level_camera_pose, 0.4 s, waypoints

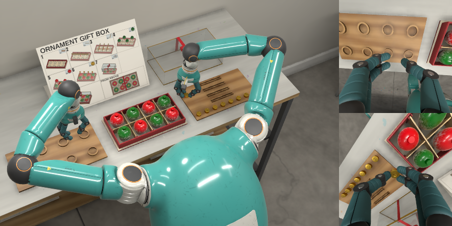R 142 1438 1235, -1 100 0, -97 -1 24, 11, tips 0 -18 145, 12 11 146, -12 9 146. L -280 1410 1001, -4 100 -1, 88 4 47, 23, tips 0 21 145, 12 -19 146, -12 -19 147. Base. Camera 1543, 4 79 62, 100 -5 0
R536860559499600500403499524011t500500500i500500500m500500500 L430853500496600499588504547023t500500500i500500500m500500500 B500500500

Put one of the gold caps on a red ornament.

R500856548498600500401498488000t500509497i500492497m500493497 L430853500496600499588504547022
